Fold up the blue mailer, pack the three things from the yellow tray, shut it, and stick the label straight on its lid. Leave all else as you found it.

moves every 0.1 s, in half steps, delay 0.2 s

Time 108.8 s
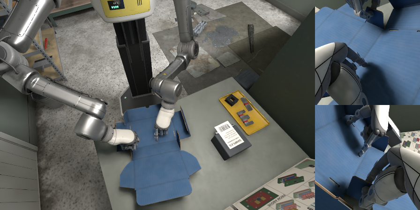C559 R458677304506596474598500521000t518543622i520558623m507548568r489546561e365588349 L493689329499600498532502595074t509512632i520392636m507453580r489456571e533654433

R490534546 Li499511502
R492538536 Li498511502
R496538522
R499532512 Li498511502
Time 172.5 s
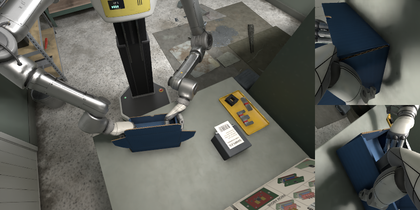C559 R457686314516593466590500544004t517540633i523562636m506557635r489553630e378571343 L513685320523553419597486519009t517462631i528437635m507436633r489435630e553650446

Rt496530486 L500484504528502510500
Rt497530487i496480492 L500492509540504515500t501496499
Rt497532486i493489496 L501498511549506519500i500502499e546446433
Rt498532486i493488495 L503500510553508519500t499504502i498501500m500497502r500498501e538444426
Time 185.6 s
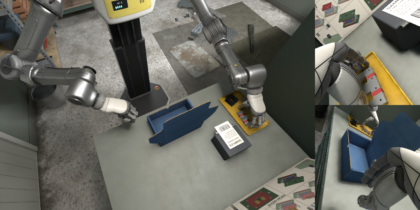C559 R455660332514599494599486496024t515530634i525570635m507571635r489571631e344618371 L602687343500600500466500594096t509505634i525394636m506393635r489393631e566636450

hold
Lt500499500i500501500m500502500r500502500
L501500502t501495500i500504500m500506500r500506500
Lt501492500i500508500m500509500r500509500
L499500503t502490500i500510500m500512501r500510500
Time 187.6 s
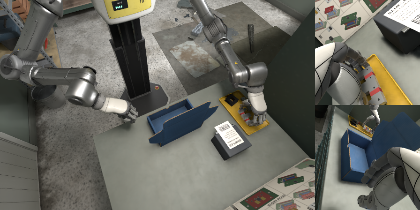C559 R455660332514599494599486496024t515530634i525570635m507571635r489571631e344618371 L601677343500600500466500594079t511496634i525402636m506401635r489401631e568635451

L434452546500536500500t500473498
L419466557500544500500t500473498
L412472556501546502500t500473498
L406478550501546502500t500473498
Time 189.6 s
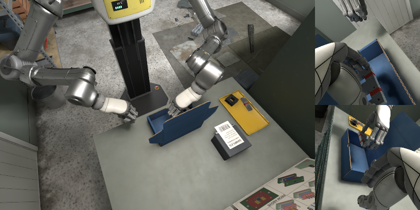C559 R455660332514599494599486496024t515530634i525570635m507571635r489571631e344618371 L513666342500600501589500546079t511496634i525402636m506401635r489401631e563630433

Lt499473498
L502496504498500501500t499473498
Lt499473498
Lt499473498
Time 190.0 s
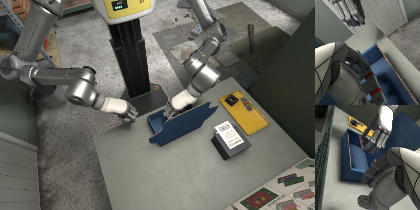C559 R455660332514599494599486496024t515530634i525570635m507571635r489571631e344618371 L512666342500600500590500543079t511496634i525402636m506401635r489401631e562629432

L501502502t499473498
L502526499t499473498
L503554496t499473498
L503570494t499473498
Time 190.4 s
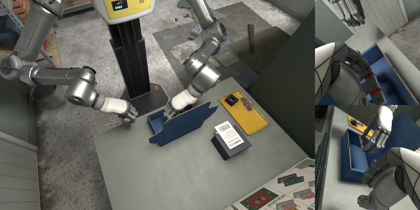C559 R455660332514599494599486496024t515530634i525570635m507571635r489571631e344618371 L512670341500600500590500543079t511496634i525402636m506401635r489401631e562630432

L505572493t499473498
L504560495t499473498
L504544500t499473498
L503528501t499473498
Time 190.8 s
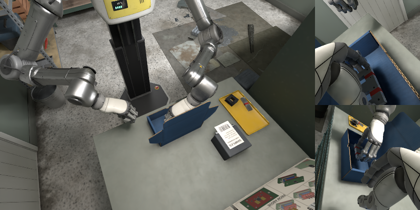C559 R455660332514599494599486496024t515530634i525570635m507571635r489571631e344618371 L512684339500600500590500543079t511496634i525402636m506401635r489401631e558633432

L502522504t499480500i500511501m500506500r500503500
L499510503t500493500i500504500m500502500r500501500
Lt500501500i500499500m500499500r500499500
hold
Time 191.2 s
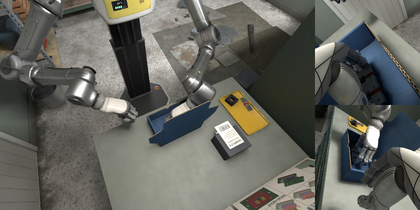C559 R455660332514599494599486496024t515530634i525570635m507571635r489571631e344618371 L513688339500600500590500544079t511497634i525402636m506401635r489401631e556634432

Li500499500m500498500r500499500
Lt500499500i500499500r500498500
Lt500502500i500497500m500496500r500497500
Lt499503500i500496500m500494500r500496500
Li500497500
Li499500500m500496500
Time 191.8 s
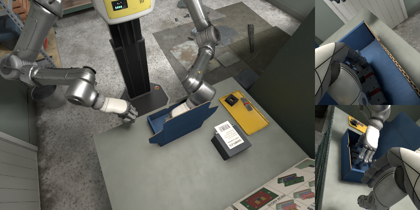C559 R455660332514599494599486496024t515530634i525570635m507571635r489571631e344618371 L513688339500600500590500544088t510501634i525397636m506397635r489397631e556634432

Li500501500
Lm500498501
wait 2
L498464508m500499500
L496430514
L498408517m500502500
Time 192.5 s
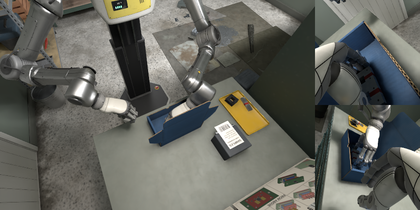C559 R455660332514599494599486496024t515530634i525570635m507571635r489571631e344618371 L513687339500600500590500544090t510502634i525397636m506394636r489396631e557634433

L506412520500498500500t500502500i500497500m500500499r500497500
R502498504 L531430529500486500500t500503500i500496500m500499500
L557456540503474501500
L580476548503466501500t500501500r500499500
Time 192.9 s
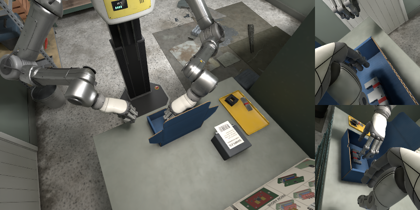C559 R455660332514599494599486496024t515530634i525570635m507571635r489571631e344618371 L514669343500600499588500547093t510504634i525394636m506394635r489394631e564630435

L590490550500464500500
L593496548500462500500e528512578
L596498544500462500500
L599498540502462499500
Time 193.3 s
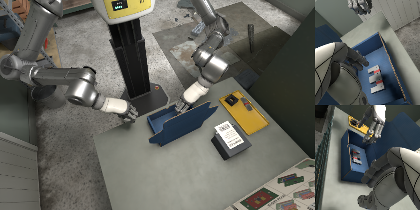C559 R456660332514599494599486496024t515530634i525570635m507571635r489571631e344619371 L531666353500600499574500568096t510505634i525393636m506393636r489393631e571632451

L598498536502462499500
L598498532499462498500
L597498530498462496500
L600500531499462494500
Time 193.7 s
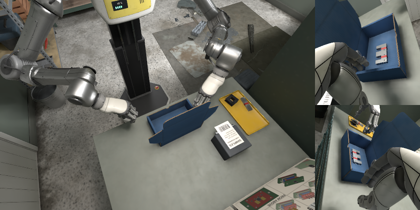C559 R455660332514599494599486496024t515530634i525570635m507571635r489571631e344619371 L549665359500600500555500583096t510505634i525393636m506393636r489393631e576632465

L599498529499462494500e504500541
L598498527499462494500e501502536
L598498527499462494500e501500531
L600500526499462494500
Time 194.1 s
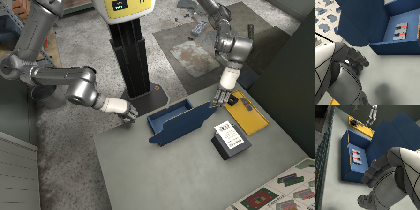C559 R456660332514599494599486496024t515530634i525570635m507571635r489571631e344619371 L570665365503600499530500595096t510505634i525393636m506393636r489393631e577632475

L601502523499462494500
L598514509499460494500
L593526491499460494500
L576534478500464496500
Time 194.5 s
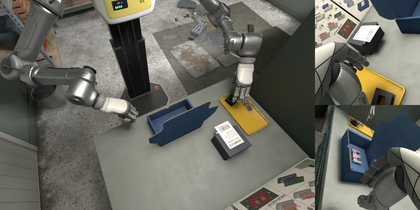C559 R456660332514599494599486496024t515530634i525570635m507571635r489571631e344619371 L594666370507600500499500600096t510505634i525393636m506393636r489393631e577632480

L557536470501470497500
L536530474501480497500
L522518482501488497500
L510508493499494498500
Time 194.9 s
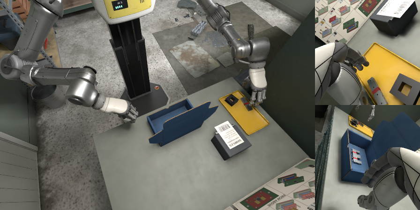C559 R456660332514599494599486496024t515530634i525570635m507571635r489571631e344619371 L607673365507600502479499598096t510505634i525393636m506393636r489393631e575634472

hold
hold
hold
L499524498499498498500
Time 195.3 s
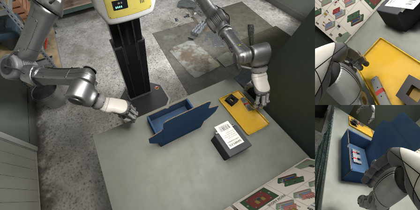C559 R456660332514599494599486496024t515530634i525570635m507571635r489571631e344618371 L609675364508600502475500597096t510505634i525393636m506393636r489393631e574634471

L501548497
L500554500500498500500
L500544500
L499534503
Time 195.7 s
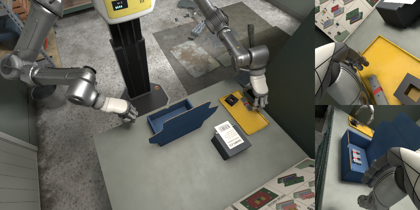C559 R456660332514599494599486496024t515530634i525570635m507571635r489571631e344619371 L609682363508600502474500597096t510505634i525393636m506393636r489393631e572637470

L498524501
L499514503
hold
L499502503
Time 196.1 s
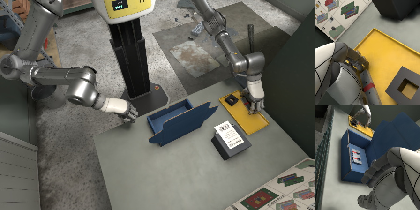C559 R456660332514599494599486496024t515530634i525570635m507571635r489571631e344618371 L609688363508600502474500597095t510505634i525393636m506393636r489393631e570638469

Lt500498500i500501500m501501500r500501500
Lt501494500i500505500m501505500r500505500
Lt501491500i500508500m500508500r500508500
Lt502490500i500511500m500511500r500510500
Lt500498500i500501500m500499500r500504500
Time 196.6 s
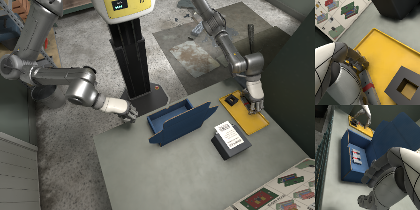C559 R456660332514599494599486496024t515530634i525570635m507571635r489571631e344619371 L609688363509600501474501597090t510501634i525395635m507395635r489396631e570638469

Lt500493501i500502501m500499500
Lt500483501i499507502m500503500
Lt501474499i499513501m500507500
Lt500477499i499514501m500509500
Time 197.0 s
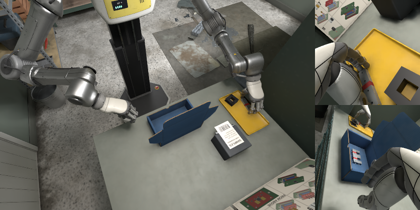C559 R455660332514599494599486496024t515530634i525570635m507571635r489571631e344619371 L609688363509600501474501597081t511495634i525399636m506398635r489402631e570638469

Lt500479498i499514500m500514499r500502500
Lt500481498i500512500m500520499r500504500
Lt499481497
Lt499480497m501521498r500503500
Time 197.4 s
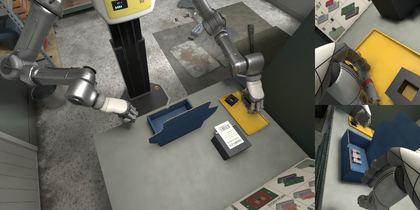C559 R455660332514599494599486496024t515530634i525570635m507571635r489571631e344619371 L609687362509600501474501597072t512488635i524407636m506394635r489404631e570638469

L498500505t499479497m501522498
L498474505t499478497i499508499m501523498r500502500
L498444505t499477497i499506499r500502500
L492422506t499479497i500499499m501516499
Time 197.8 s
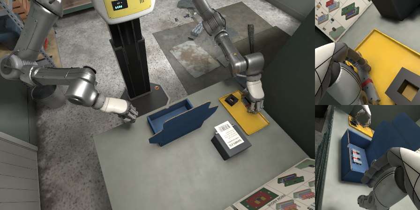C559 R455660332514599494599486496024t515530634i525570635m507571635r489571631e344619371 L609687363508600501474501596070t512489634i525411636m506395635r489406631e570638469

L480420513500498500500t498485499i500494500m501514500
L455428526500496500500t497490499i500492500m501513500
L430438535500494500500t497495499i500493500m501513500
L408458526501494502500t497495499i500497500
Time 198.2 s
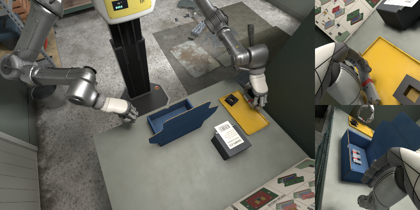C559 R456660332514599494599486496024t515530634i525570635m507571635r489571631e344618371 L605671365509600502472501596071t512489634i525409636m506394635r489408631e573636473

L397474507500494504500t497487499i499503500m500519499
L390488486499494507500t498476498i499509500m500519499
L391496474499494507500t499474497
L391498470498494505500t499473497m501519499r500501500
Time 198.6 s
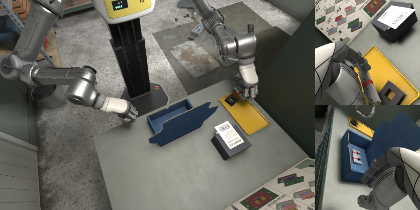C559 R455659333514599494599486496024t515530634i525570635m507571635r489571631e344618371 L588665368507600502469501595073t512492634i525408636m506397635r489408631e567641474

L392498471498494505500t498478497i499500500m501515499
L393498473498494505500t497483498i500496500m501514499
L393498473500494504500t497487499i500494500m500513499r500501500
L394498470500494504500t496492500i500494500m501513500
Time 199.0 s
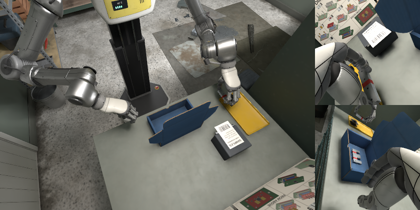C559 R456660332514599494599486496024t515530634i525570635m507571635r489571631e344618371 L565665362503600501464500593070t512490634i525412636m507395636r489409631e556648466

L395498470497494504500t496494500
L396500467499496503500t496490499i499500500m500518499
L399500463499496503500t497480498i499506500m500518499
L411498461500496500500t498472496i499510499m500519498e457500446
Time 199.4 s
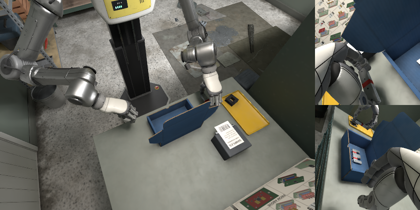C559 R455660332514599494599486496024t515530634i525570635m507571635r489571631e344619371 L541666354500600500460500592074t512492634i525407636m507397636r489410631e543652457

L427500464500496500500t498471496e486488448
L447500474500496500500t498473497i500503500m500515499e502486461
L466498484t497481498i500496500m500514499e508488473
L486498494t496487499i500493500m501514500e508492485
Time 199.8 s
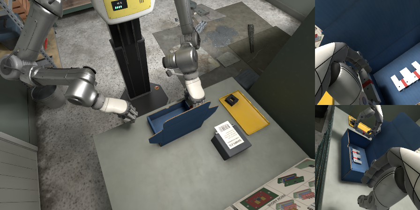C559 R455660332514599494599486496024t515530634i525570635m507571635r489571631e344619371 L526666347500600500457500590069t512490634i525414635m507396635r489410631e538651447

Lt496492499i500493500m501513500e506496494
Lt496495500i500494500
Lt495494499i500498500
L501502502t496487499i499503500m500517499
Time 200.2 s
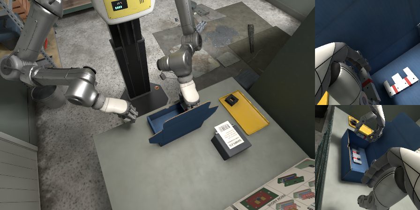C559 R455660332514599494599486496024t515530634i525570635m507571635r489571631e344619371 L523666345500600500457500590073t512490634i526408635m507395635r489410631e539650445

L502526499t497477498i499508500m500517499
L504554495t498471497i499510500m500518499
L506572494t498472497i499507500
L506572494t497476497i499501500m500515499
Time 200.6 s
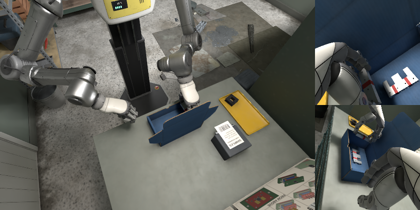C559 R455660332514599494599486496024t515530634i525570635m507571635r489571631e344619371 L523672345500600501457500590071t512491634i525412635m507397636r489410631e538651447

L504560498t497481498i500496500m500515499
L503546501t496485499i500494500m500514499e500502509
L503532501t495490499i500494500m501514499
L503524501t496493500i500497500m501510500
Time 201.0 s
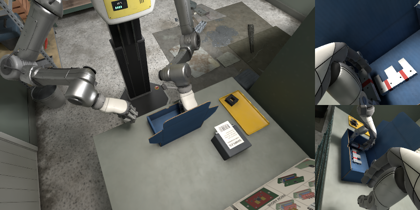C559 R455660332514599494599486496024t515530634i525570635m507571635r489571631e344619371 L524684343500600501457499590070t512489634i525412636m507395636r489410631e537652450

Lt499497500i500502500m500503500
Lt500499500i500503500m499499500
Lm499498500r500499500
Lt500499500i500501500r500498500
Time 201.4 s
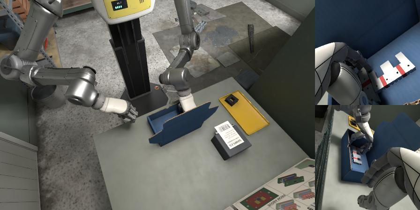C559 R455660332514599494599486496024t515530634i525570635m507571635r489571631e344619371 L524688343500600500457500590074t512492634i526410636m507394635r489410631e537652450

Lt500499500i500499500m500498501
Lt500502500i500497500m500496501r500496500
Lt499508500i499491500m500493501r500491500
Lt498512500i499487500m500492500r500489500
L501502502t499508500m500493499
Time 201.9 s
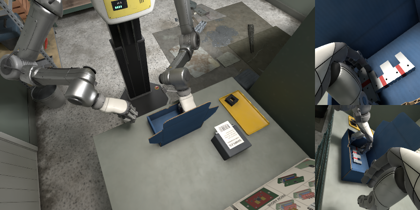C559 R455660332514599494599486496024t515530634i525570635m507571635r489571631e344619371 L524688343500600500457500590084t511496634i525404636m506390636r489402632e537652450

Li500494500m500495499r500496500
Lt500499500
Li500501500m500495499
hold
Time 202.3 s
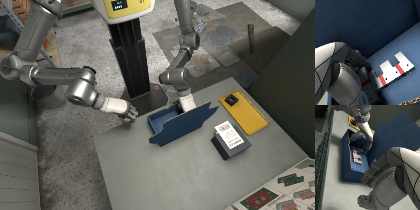C559 R455660332514599494599486496024t515530634i525570635m507571635r489571631e344619371 L524688343500600500457500590095t510502634i525395636m506387636r489396632e537652450

Lm500496499
L502496504
L499468507m500497499
L497432511m500498499
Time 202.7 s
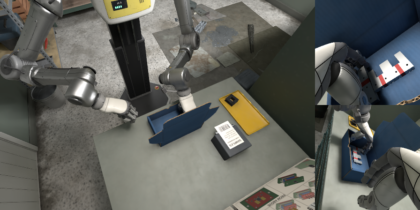C559 R455660332514599494599486496024t515530634i525570635m507571635r489571631e344619371 L524688344500600500457500590095t510501634i525397636m506385635r489396632e537652450

L497410515m500500499
L501410520m500504501r500501500e516490483
L527428529500498500500t500497500i500504500m500508501r500504500e528490497
L559450539500496500500t501494500i500507500m500511501r500508500
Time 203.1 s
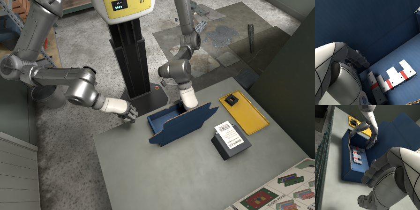C559 R455660332514599494599486496024t515530634i525570635m507571635r489571631e344619371 L524670346500600499457500590093t510501634i525397636m506386635r489396632e538651449

L583472546500494500500t501491500i500510500m500512500r500510500
L592488549502492499500t502491500i500510500m500511500r500510500
L594494550502492499500t500497500i500504500m500511500r500504500
L595496551501494502500t500498500i500503500m500511500r500503500e549488553
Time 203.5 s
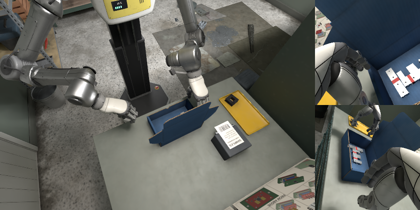C559 R455660332514599494599486496024t515530634i525570635m507571635r489571631e344619371 L538666354500600500453501588073t512492634i525407636m506399635r489407632e546650455

L595498551500494500500t500498500m500505500e550486555
L595498551500494500500m500504500e545484555
L595498551500492500500t500502500i500499500m500501500e540484554
L594496550500494500500t500495500i500503500m500503500
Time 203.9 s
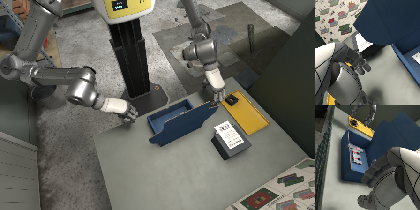C559 R455660332514599494599486496024t515530634i525570635m507571635r489571631e344619371 L558665364500600500449500586064t512490634i525410636m506408635r489410632e556648467

L595500551500494500500t500501500i500501500m500501500
L594498550499492498500t500499500
L595506542501492497500t500500499
L590514529502492499500t500499500
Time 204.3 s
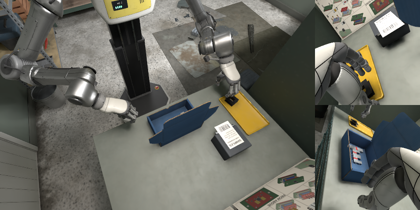C559 R455660332514599494599486496024t515530634i525570635m507571635r489571631e344619371 L577665374499600500445500584062t512489634i525411636m506410635r489410632e563644479

L568528500500494500500t500499500
L541540474499494498500
L518538466499496498500
L508526473
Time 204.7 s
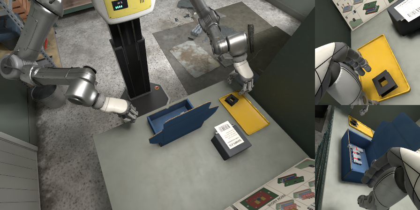C559 R456660332514599494599486496024t515530634i525570635m507571635r489571631e344619371 L593672374499600500441499581061t512488634i525411636m506410635r489410632e566642480

L502512487499498498500
hold
hold
hold
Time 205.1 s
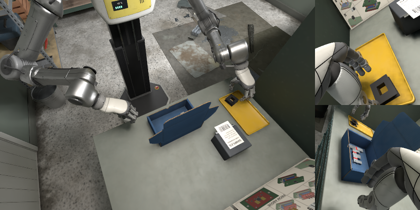C559 R456660332514599494599486496024t515530634i525570635m507571635r489571631e344619371 L593675371500600500440500580061t512488634i525411636m506410635r489410632e565643477

L498518501
L496538502500498500500
L496544505
L496536505
